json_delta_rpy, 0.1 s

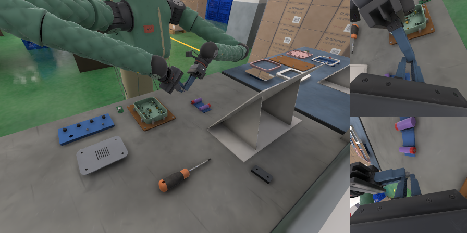R 570 -173 78, 0 71 -71, 0 -71 -71, 12. L 581 -150 78, 0 -71 -71, -79 43 -43, 15. Camera 1042 -679 473, -54 54 -64, 69 72 3

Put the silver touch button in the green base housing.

{"right": {"grip": 0.25}, "left": {"position": {"x": 0.4, "y": 0.3, "z": -0.1}, "grip": 0.11}}
